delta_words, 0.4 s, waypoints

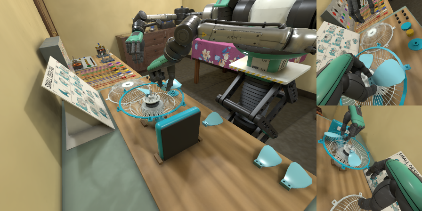R -111 214 711, -5 97 -25, -17 -25 -95, 56, tips 16 11 125, 24 82 126, 6 82 125, -10 41 66, -21 39 60. L 0 250 484, 0 100 3, 74 2 -67, 9, tips 15 -30 124, 15 -61 126, 6 -45 63, -10 -42 57, -22 -42 51. Base. Camera 1246, -5 57 82, 100 9 0

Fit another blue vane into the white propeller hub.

R right 0 open 1i500499500m500500500r500500500l500500500 L left 36 down 14 away 20 ccw 3 tipleft 1 close 9t501487497i502513496m500500500r500499499l500500500 B500500500
